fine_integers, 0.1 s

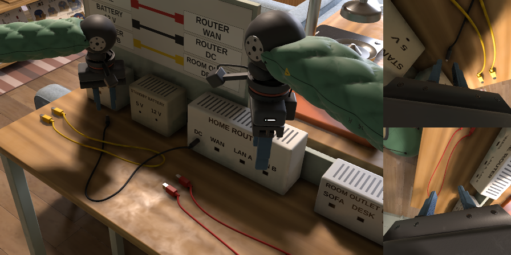R 654 -97 214, 0 0 -100, 82 57 0, 52. L 748 408 51, 7 8 -99, -76 65 0, 26. Base. Camera 89 -380 721, 64 49 -60, 62 -79 1
65388,-9748,21389,14510,27850,14,5175,74833,40756,5103,-12693,27687,677,2600,0,0,0

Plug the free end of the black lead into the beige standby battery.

65379,-9751,21385,14509,27851,19,5175,74710,40527,4691,-12543,27054,1157,2600,9,-2,2
